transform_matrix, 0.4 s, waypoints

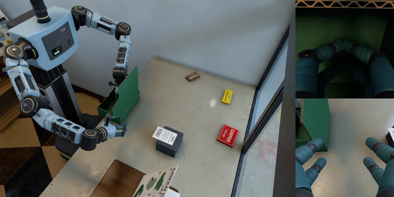R 594 -196 163, 4 86 -52, 100 -4 1, 64, tips 18 -40 131, 19 40 131, -19 40 131, -19 -40 131. L 445 64 17, 1 0 -100, -2 100 0, 0, tips 19 3 130, 19 -7 130, -19 -5 130, -19 5 130. Base. Camera 1007 -689 1024, -31 61 -73, 89 46 0
right matrix: 0.008 0.999 0.042 0.594 0.516 -0.040 0.856 -0.196 0.857 0.015 -0.516 0.163; gripper: 0.064; thumb: 0.018 -0.040 0.131; index: 0.019 0.040 0.131; middle: -0.019 0.040 0.131; ring: -0.019 -0.040 0.131
left matrix: -1.000 -0.018 0.011 0.445 -0.018 1.000 -0.002 0.064 -0.011 -0.002 -1.000 0.017; gripper: 0.000; thumb: 0.019 0.003 0.130; index: 0.019 -0.007 0.130; middle: -0.019 -0.005 0.130; ring: -0.019 0.005 0.130
base: 0.000 0.000 0.000

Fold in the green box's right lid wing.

right matrix: 0.002 1.000 0.031 0.607 0.505 -0.028 0.863 -0.148 0.863 0.014 -0.504 0.163; ring: -0.019 -0.041 0.131
left matrix: -1.000 -0.021 0.001 0.444 -0.021 1.000 0.002 0.067 -0.001 0.002 -1.000 0.001; thumb: 0.019 -0.009 0.124; index: 0.019 0.011 0.121; middle: -0.019 0.014 0.120; ring: -0.019 -0.014 0.120
